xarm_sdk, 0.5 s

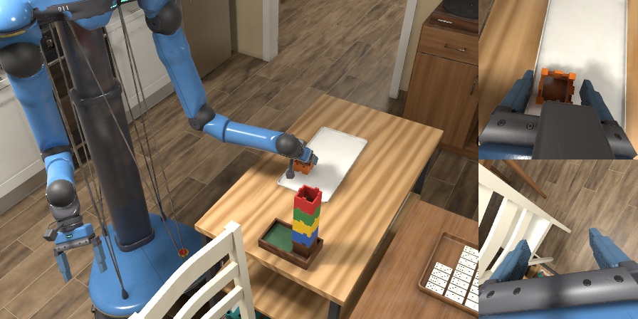R 485 -286 149, 61 -11 -79, -46 -86 -24, 94. L 367 573 58, -29 61 -73, 90 44 0, 77. Base. Camera 1397 -329 1201, -65 39 -65, 54 84 -4
right.set_servo_cartesian([484.5, -285.9, 149.4, -163.3, -34.6, -37.9])
right.set_gripper_position(850)
left.set_servo_cartesian([367.0, 573.3, 58.5, 179.9, -42.8, 115.9])
left.set_gripper_position(697)
base.move(0.0, 0.0, 0.0)

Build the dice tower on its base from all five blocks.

right.set_servo_cartesian([484.5, -286.2, 149.3, -163.3, -34.6, -38.0])
left.set_servo_cartesian([365.0, 577.5, 48.8, 179.7, -42.8, 115.9])
left.set_gripper_position(335)
base.move(0.0, -0.1, 0.0)
